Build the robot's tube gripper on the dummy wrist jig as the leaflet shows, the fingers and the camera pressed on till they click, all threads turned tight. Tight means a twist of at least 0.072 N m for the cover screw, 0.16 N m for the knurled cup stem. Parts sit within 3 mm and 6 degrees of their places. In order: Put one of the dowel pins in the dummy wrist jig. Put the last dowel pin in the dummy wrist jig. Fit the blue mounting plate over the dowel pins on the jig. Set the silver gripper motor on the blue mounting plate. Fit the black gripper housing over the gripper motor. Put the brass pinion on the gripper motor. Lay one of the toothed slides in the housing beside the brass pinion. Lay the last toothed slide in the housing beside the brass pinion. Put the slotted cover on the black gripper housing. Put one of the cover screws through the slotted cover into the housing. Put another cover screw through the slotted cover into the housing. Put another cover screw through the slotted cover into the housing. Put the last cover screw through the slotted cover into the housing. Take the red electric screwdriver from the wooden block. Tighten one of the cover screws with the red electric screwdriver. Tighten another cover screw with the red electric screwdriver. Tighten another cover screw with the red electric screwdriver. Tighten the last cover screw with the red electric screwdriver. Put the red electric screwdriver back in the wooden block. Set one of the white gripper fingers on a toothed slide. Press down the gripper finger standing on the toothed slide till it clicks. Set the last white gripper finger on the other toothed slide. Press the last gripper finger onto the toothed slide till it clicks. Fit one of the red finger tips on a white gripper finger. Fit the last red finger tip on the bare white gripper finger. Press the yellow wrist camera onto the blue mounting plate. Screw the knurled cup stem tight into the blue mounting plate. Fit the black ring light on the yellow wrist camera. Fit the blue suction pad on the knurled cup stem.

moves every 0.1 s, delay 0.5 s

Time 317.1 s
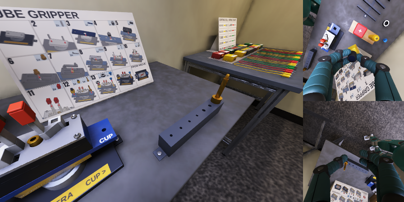C537 R581491284500600500468500405028t500477646i512522647m488522647e633445231 L417481285500600500408500539010t500514644i512486646m488486646e369432229 E500538

B487518514
B491513510
B495507506
hold
hold
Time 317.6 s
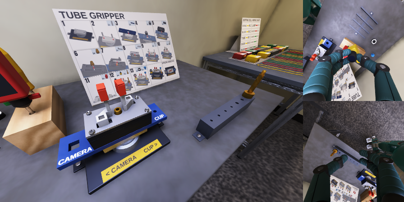C537 R581490284500600500468500405028t500477646i512522647m488522647e634445231 L417481285500600500408500539010t500514644i512486646m488486646e369432229 E500538

hold
hold
hold
L508497499500506500500
L518496500500512499500
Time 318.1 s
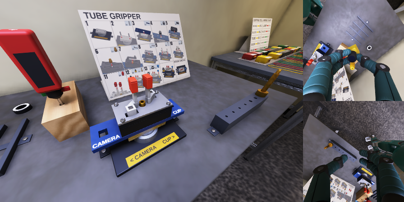C537 R581490284501600500468500405028t500477646i512522647m488522647e634445231 L417481285500600500408500539010t500514644i512486646m488486646e369432229 E500538

L529503500499519499500
L539512499499524498500
L546519499499528498500
L551524499499529498500
L553529499499529498500e527494541
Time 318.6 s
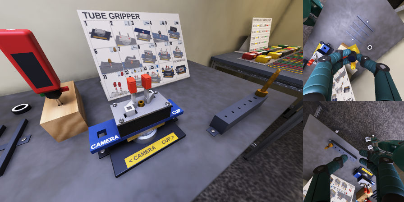C537 R581490284500600500468500405028t500477646i512522647m488522647e633445231 L418480285500600500409500543010t500514644i512486646m488486646e369431230 E500538

L551533499498529498500
L549536499498528499500
L546539499499526499500
L541542499499525498500
L535544499499523498500
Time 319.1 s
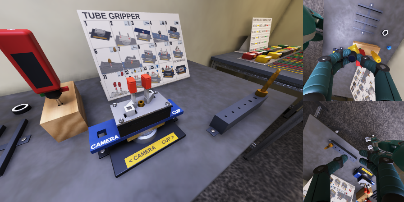C537 R581491284500600500468500405028t500477646i512522647m488522647e633445231 L440488285502600497438504578010t500514644i512486646m488486646e377428244 E500538

L525542500499517499500e527519527
L515538500499510500500e520517518
L507529500500505500500e510515511
L502519500e504510506
L500511500
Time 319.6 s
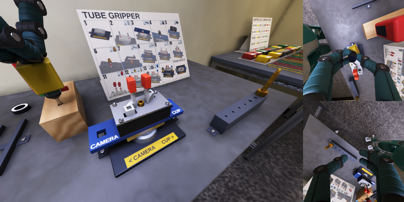C537 R581490284500600500468500405028t500477646i512522647m488522647e633445231 L467508283501600492486508599010t500514644i512486646m488486646e396432269 E500538

hold
hold
hold
L500501500
L500502499501501500500
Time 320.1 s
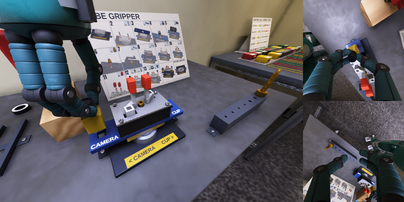C537 R582491284500600500468500405028t500477646i512522647m488522647e633445231 L475527283500600491505509599010t500514644i512486646m488486646e406441278 E500538

L501503499501502500500
L501503499
hold
hold
hold
